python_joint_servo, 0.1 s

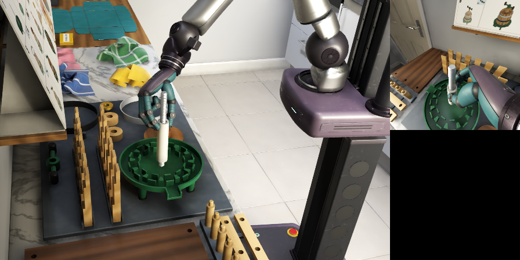R joints 11 31 17 109 74 31 -70, 530 174 182, -18 52 -83, 94 33 0, 19, tips 15 28 124, 23 62 125, 7 62 125, -10 41 57, -21 38 54. Torso joints 752. Base. Camera 630 1134 791, -16 -83 -54, -99 14 7
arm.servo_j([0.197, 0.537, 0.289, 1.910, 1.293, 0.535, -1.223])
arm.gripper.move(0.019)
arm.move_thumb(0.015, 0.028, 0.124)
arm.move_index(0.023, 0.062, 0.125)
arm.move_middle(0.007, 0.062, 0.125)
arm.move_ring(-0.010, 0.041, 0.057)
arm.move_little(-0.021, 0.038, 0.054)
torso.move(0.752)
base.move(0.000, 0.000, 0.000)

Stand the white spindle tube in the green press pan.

arm.servo_j([0.215, 0.582, 0.313, 1.919, 1.355, 0.505, -1.315])
arm.gripper.move(0.005)
arm.move_thumb(0.017, 0.049, 0.117)
arm.move_index(0.022, 0.051, 0.122)
arm.move_middle(0.006, 0.052, 0.121)
arm.move_ring(-0.010, 0.042, 0.056)
arm.move_little(-0.020, 0.039, 0.053)
